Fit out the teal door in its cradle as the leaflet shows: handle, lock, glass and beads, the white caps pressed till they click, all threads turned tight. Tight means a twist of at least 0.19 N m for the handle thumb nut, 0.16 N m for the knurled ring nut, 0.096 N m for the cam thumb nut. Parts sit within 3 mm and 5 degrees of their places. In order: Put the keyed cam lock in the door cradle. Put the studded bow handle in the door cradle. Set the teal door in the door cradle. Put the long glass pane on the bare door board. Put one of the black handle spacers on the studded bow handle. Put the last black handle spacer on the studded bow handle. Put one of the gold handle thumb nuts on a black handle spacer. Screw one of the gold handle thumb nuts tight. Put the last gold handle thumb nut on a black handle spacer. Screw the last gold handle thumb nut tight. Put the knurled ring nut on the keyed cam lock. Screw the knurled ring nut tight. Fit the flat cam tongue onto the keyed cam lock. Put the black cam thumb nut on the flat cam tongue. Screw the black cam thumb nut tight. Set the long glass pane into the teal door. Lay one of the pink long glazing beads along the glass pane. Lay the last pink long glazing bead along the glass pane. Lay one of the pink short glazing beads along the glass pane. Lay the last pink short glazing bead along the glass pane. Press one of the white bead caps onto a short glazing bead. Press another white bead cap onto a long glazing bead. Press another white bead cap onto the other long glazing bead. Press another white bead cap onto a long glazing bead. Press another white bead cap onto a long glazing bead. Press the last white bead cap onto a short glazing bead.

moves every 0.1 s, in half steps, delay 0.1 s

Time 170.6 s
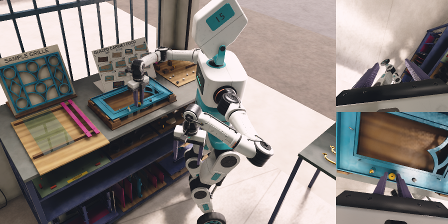C538 R462768603500600500562500578032e494716669 L528745469500600500403500526095e593703443

R500500500500390500500
R500500500500390500500
R500500500500390500500e498486502
R500500500500390500500
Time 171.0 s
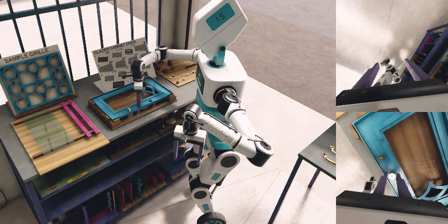C538 R462768603500600500484500599032e494714669 L528745469500600500403500526095e593703443

R500498500500390500500
R500500500500390498500
R500500500500390500500
R500500500500390500500
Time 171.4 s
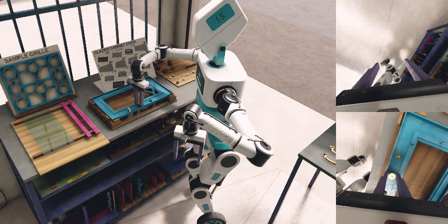C538 R462768603500600500416500554032e494712670 L528745469500600500403500526095e593703443

R500500500500390500500e498488498
R500500500500390500500
R500500500500390500500
R500500500500390500500
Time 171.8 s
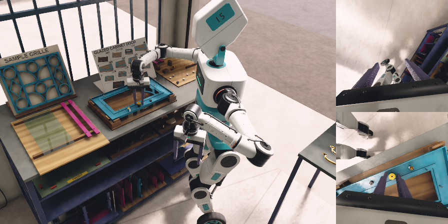C538 R462768603500600500403500475032e494711670 L528745469500600500403500526095e593703443

R500500500500390500500
R500500500500390500500
R500500500500390500500e501492504
R500500500500390500500
